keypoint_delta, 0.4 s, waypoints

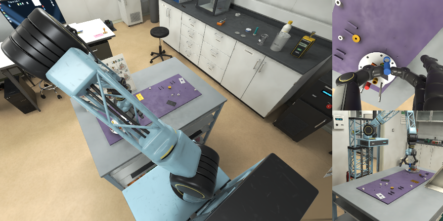R -261 822 588, 0 100 0, 92 0 -40, 12, tips 0 -20 157, 30 95 176, 0 15 160, -30 101 174. Base. Camera 914, 0 79 61, 100 0 0

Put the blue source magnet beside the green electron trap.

R498505500510500493489500503t500508496i500500500m500486493r500507495 B500500501
